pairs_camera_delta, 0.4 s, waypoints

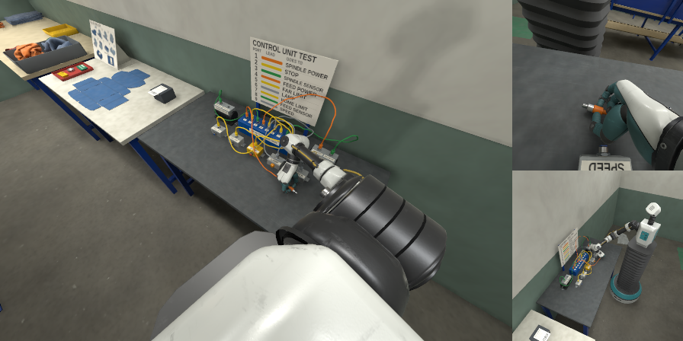R 166 93 805, 30 76 58, -79 54 -30, 3, tips 18 34 106, 19 59 107, 7 45 62, -10 43 55, -22 42 50. Base. Head -39 55. Camera 730, 0 -57 -82

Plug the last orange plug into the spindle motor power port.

position x=-26 y=-73 z=-68 rotation rx=+1.4 ry=-0.6 rz=+0.9 grip=-3 thumb thumb_x=+1 thumb_y=+11 thumb_z=-5 index index_x=+2 index_y=-11 index_z=-6 middle middle_x=+0 middle_y=+0 middle_z=+0 ring ring_x=+0 ring_y=+0 ring_z=+1 little little_x=+0 little_y=+0 little_z=+1 | base forward=+0 left=+0 turn_left=+0.0
